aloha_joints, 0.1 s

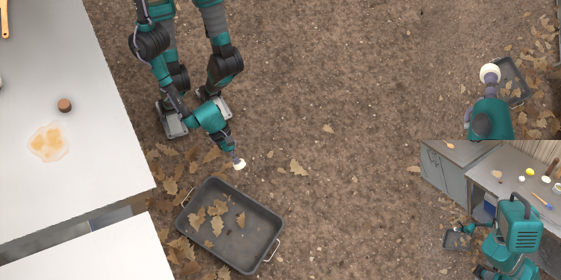R joints 46 4 -30 36 -148 1 -17, 497 -43 497, 73 24 -64, 31 -95 0, 0. Torso joints 377. Camera 1132 -439 2044, -42 20 -88, 39 92 2
[0.798, 0.071, -0.524, 0.633, -2.579, 0.020, -0.290, 0.00, 0.377]

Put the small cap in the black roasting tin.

[0.784, 0.063, -0.455, 0.691, -2.570, 0.057, -0.370, 0.00, 0.355]
